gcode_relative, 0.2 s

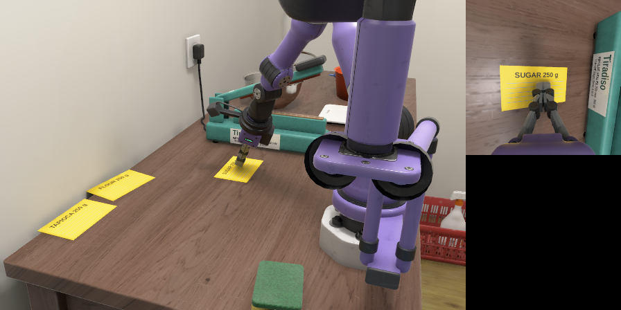R 294 -216 24, 35 -32 -88, 8 -93 37, 0. Camera -10 692 436, 31 -87 -39, -94 -34 1

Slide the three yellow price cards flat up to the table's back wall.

G91 G1 X-0.2 Y0.5 Z-6.5 A0.0 B0.4 C0.0 S1.2
